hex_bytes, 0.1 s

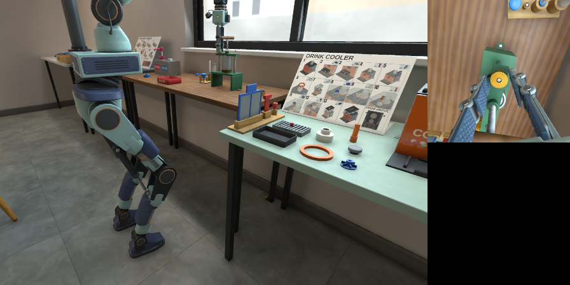R 35 39 1362, 0 100 1, 34 -1 94, 38. Base. Camera 1036, 0 42 91, 100 0 0

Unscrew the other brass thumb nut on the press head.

80A7FE8047FF807AA2B92800800800
